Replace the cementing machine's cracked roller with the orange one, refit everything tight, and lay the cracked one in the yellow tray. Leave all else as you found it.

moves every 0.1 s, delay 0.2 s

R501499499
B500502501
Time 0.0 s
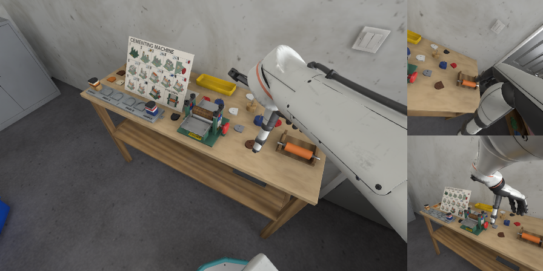C551 R558615341500600499579501561136t521485675i530648677m506649678r482650673l460647646e552534215 E552551

B500507503
B499515505
R499500500 B499523508
B498530511
B498536514
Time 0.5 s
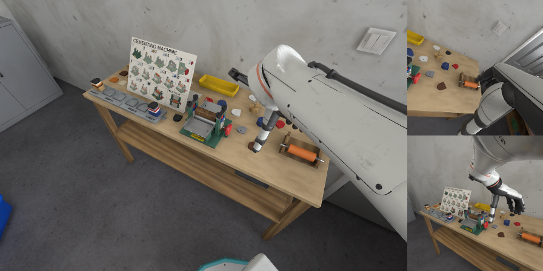C551 R558615341499600499579501561136t521485675i530648677m506649678r482650673l460647646e553534215 E552551

B497543516
B497548518
B497554520
B497559522
B496563524
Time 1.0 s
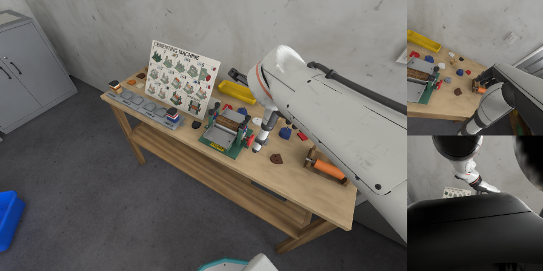C551 R558615341499600499579501561136t521485675i530648677m506649678r482650673l460647646e554534213 E552551

B495567525
B495569526
B495572527
B495573527
B496571526
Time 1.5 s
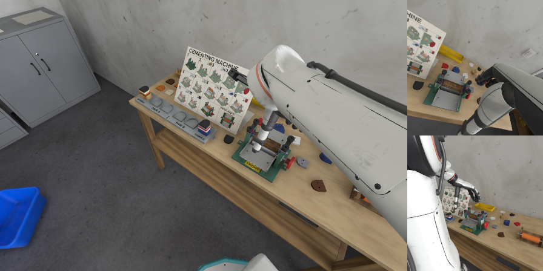C551 R558615341499600499579501561136t521485675i530648677m506649678r482650673l460647646e554534213 E552551

B496572527
B495570526
B495568526
B496565525
B496561523
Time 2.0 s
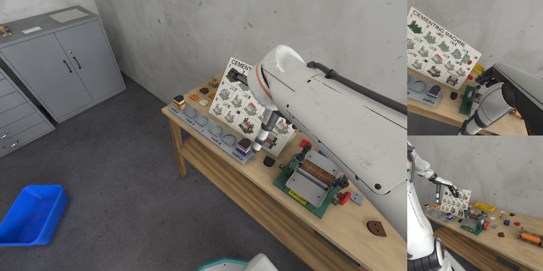C551 R558615341500600499579501561136t521485675i530648677m506649678r482650673l460647646e555534212 E552551

B496557521
B497552519
B497546517
B498541515
B498534513
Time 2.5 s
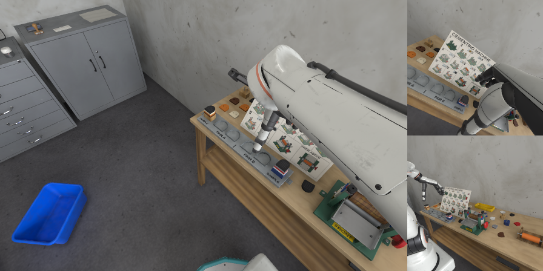C551 R558615340500600499579501561136t521484675i530648677m506649678r482650673l460647646e554534213 E552551

B499527511
B499519508
B499512504
hold
hold
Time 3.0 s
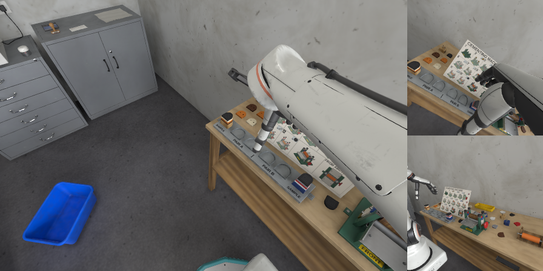C551 R558615340500600499579501561136t521484675i530648677m506649678r482650673l460647646e553534215 E552551

hold
hold
hold
R500501499
R501505499e500506500
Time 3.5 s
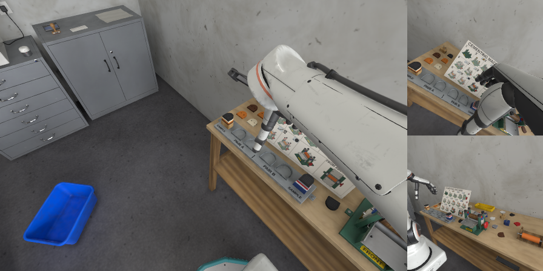C551 R558615341500600499579501561136t521484675i530648677m506649678r482650673l460647646e552534215 E552551

R501512499e500513500
R501518499e500519500
R500523499e500521501
R500526499e500521501
R501524499e500521501
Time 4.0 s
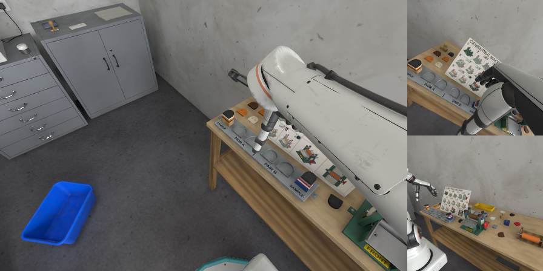C551 R558616341500600499579501561136t521484675i530648677m506649678r482650673l460647646e552533216 E552551

R501520499e500521500
R501518499e500521500
R500520499e500521500
R500520499e500521500
R500521499e500521500
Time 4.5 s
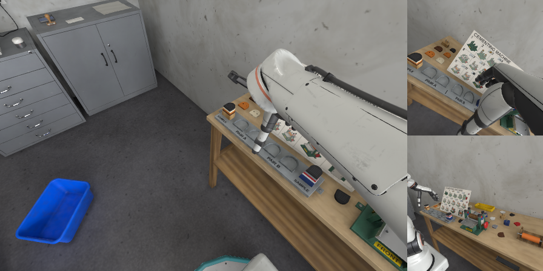C551 R558617341500600499579501561136t521484675i530648677m506649678r482650673l460647646e552533216 E552551

R501520499e500521500
R501519499e500521500
R501520499e500521500
R500519499e500521500
R500517499e500521500
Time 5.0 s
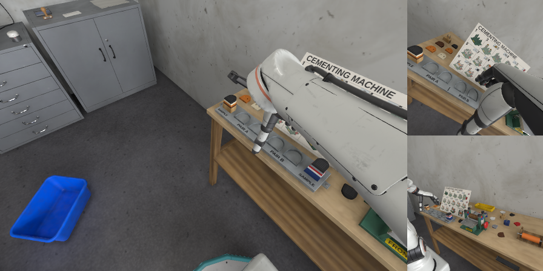C551 R558617341500600499579501561136t521484675i530648677m506649678r482650673l460647646e552533216 E552551

R500513499e500520499
R501507499e500512499
hold
hold
hold
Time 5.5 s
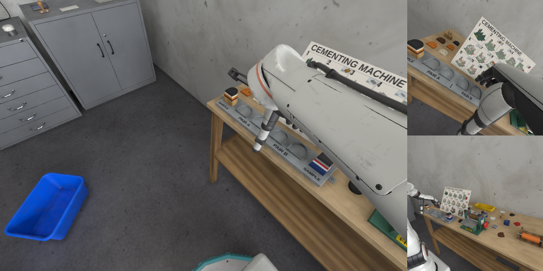C551 R558615340500600499579501561136t521484675i530648677m506649678r482650673l460647646e552534215 E552551

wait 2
E491499
E469498
E436495
E403493
E376490
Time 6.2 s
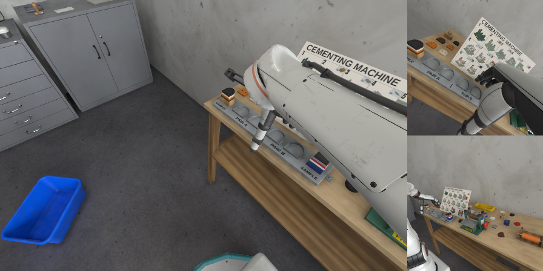C551 R554615342500600499577501564136t521484675i530648677m506649678r482650673l460647646e553534217 E550550

E361489
E357489
E367490
E390492
E424494
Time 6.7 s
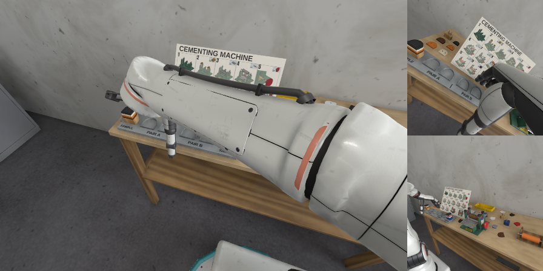C548 R478616350500600499524501597136t521484675i530648677m506649678r482650673l460647646e550535248 E514548

hold
hold
hold
hold
hold
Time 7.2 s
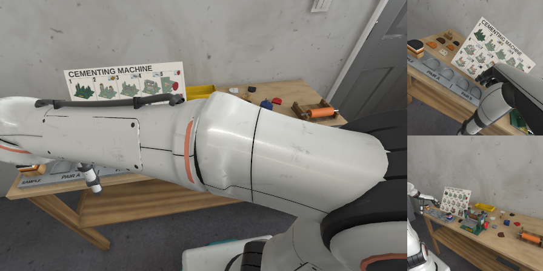C546 R432617329501600499484501599136t521484675i530648677m506649678r482650673l460647646e539536264 E491546

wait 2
R514494505
R529487511
R541482515
R545480517
R547480518
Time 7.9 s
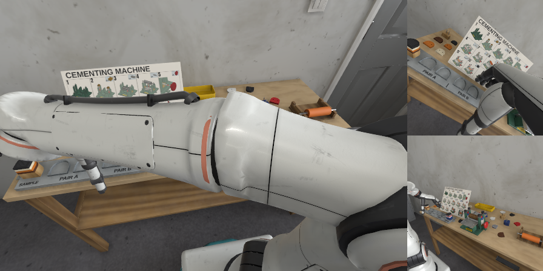C546 R437615331501600499483501599136t521484675i530648677m506649678r482650673l460647646e544536262 E490546

R548480518
R548481519501501499500
R549483519
R549485520
R549487520
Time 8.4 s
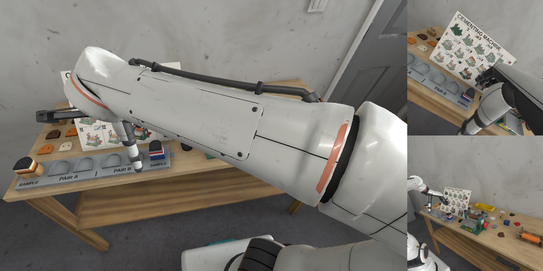C546 R461604340499600499483501599136t521484675i530648677m506649678r482650673l460647646e558539251 E490546

R536491514
R517496507
R504499502
hold
hold
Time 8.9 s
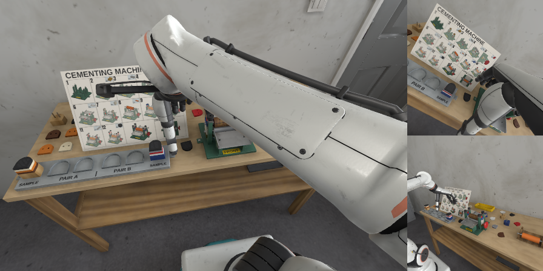C546 R481599349499600499483501599136t521484675i530648677m506649678r482650673l460647646e560542239 E490546

R509499512
R519497524
R527495534
R531494538501500499500
R536495537
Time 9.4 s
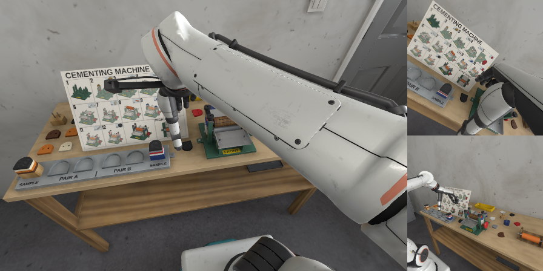C546 R485598354500600499483501599136t521484675i530648677m506649678r482650673l460647646e557542239 E490546

R540495534
R543495529
R546496524
R550496519
R551497513
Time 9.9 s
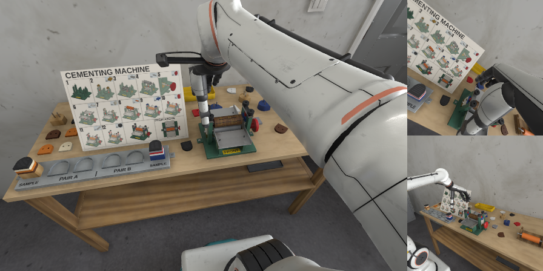C546 R504596372500600499483501598136t521484675i530648677m506649678r482650673l460647646e544539242 E490546

R552498509
R552498508
R552498508
R550498507
R540499505
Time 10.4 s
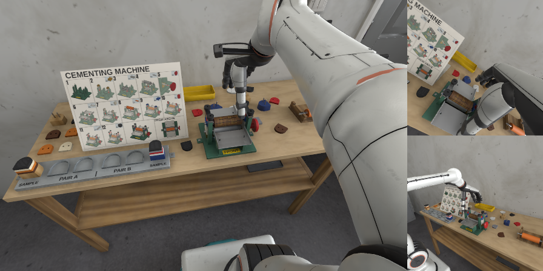C546 R531594380499600500483500599136t521484675i530648677m506649678r482650673l460647646e536538245 E490546

R530499504
R516499502
hold
R500500500
hold
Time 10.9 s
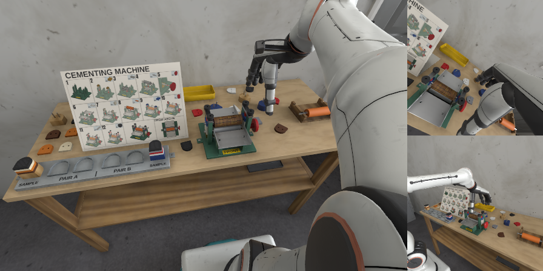C546 R550593383499600500483499599136t521484675i530648677m506649678r482650673l460647646e533537251 E490546

R500500500500500499500i500501500
Rt525513503i501510496m500505500r500501500
Rt568554495i503528486m500523496r499511497l499503499
Rt583597470i506546471m500543486r497531487l494509494
Rt550622442i507543467m501554473r495537481l488518486
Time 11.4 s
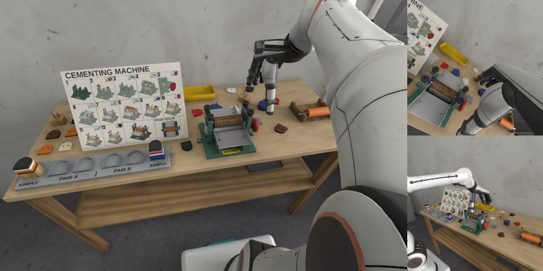C546 R550593383501600500483500599136t527487676i530650677m506650678r482650673l460647646e534537251 E490546

Rt490610437m501536478r494538474l487520482
Rt467567460i502510490m500518486l489520480
Rt479522488i501505494m500509492r498508492l495508492
Rt497498504i496492507m499495505r500497502l497504496
Rt497480514i487449533m499442529r501468521l500490507
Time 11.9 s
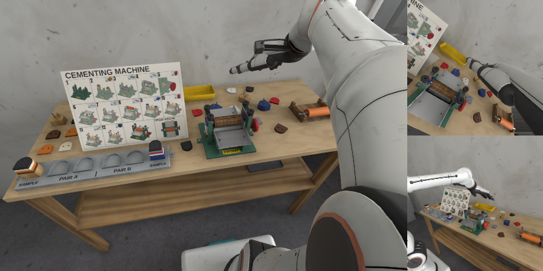C546 R550593383501600501483500599043t591640609i537698644m506711651r476700645l447666631e534537251 E490546

Rt484462517i487404536m500373511r506397518l507442522
Rt466446509i494392517m503368456r510367468l519396495
Rt453439492i499433500m504418429r509402429l521406454
Rt465458489i500474496r504465437l506449443
Rt481478493i500494498m501496483l506489465
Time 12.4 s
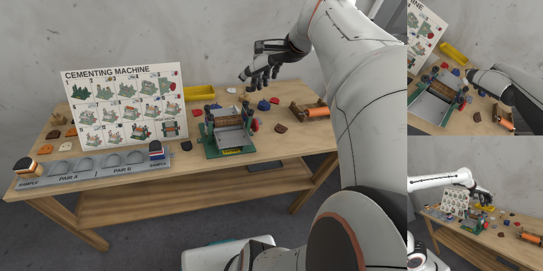C546 R550594383501600500483500599000t566607626i523601683m506586657r481592659l462605647e534537251 E490546

Rt490495496i501497499m500499495r500500492l504499490
R500500500500498501500t497498498l502501494
R497503501503488502500l502502495
R495506502505478504500
R495508503506473505500
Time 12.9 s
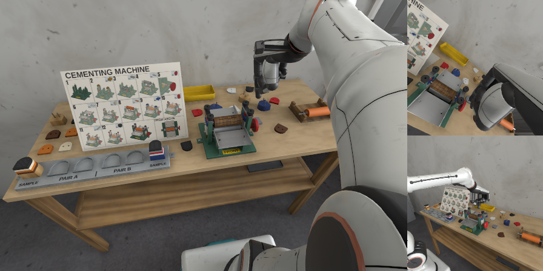C546 R550594383501600501482500598000t531564616i525569677m509562606r486557594l468554589e534537251 E490546

R495508505506471507500
R495508505506470508500
R495509506505468509500
R495510507504465510500
R495511509503464511500
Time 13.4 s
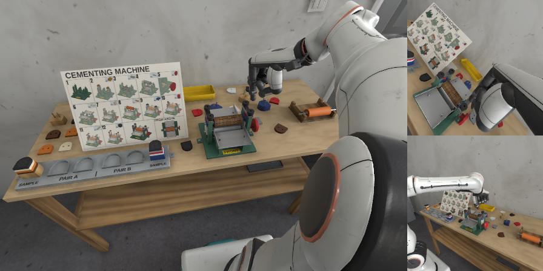C546 R546597385489599509439486578000t530563614i525568677m509562605r486557594l469555585e536536262 E490546

R495510508501467511500
R495508507499473510500
R497505504498485506500
hold
hold
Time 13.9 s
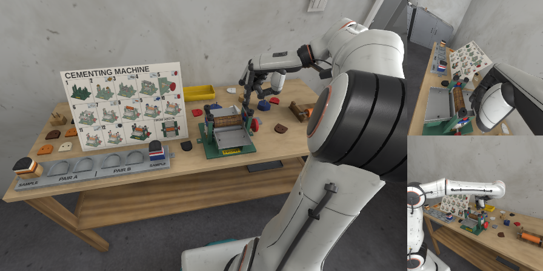C546 R542602388468595503410469530000t530563614i525568677m509562605r486557594l469555585e549540289 E490546

hold
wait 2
R500499498
R499498498
hold
hold
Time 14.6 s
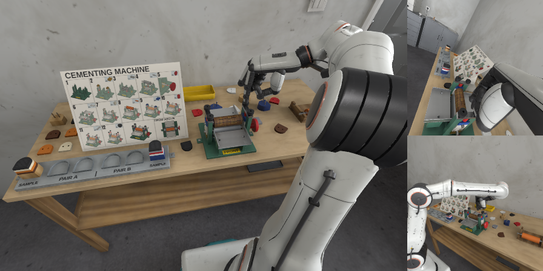C546 R542602389466594500409467526000t530563614i525568677m509562605r486557594l469555585e551541292 E490546

hold
R502510503
R503521507499499500500
R502525506
R501521503
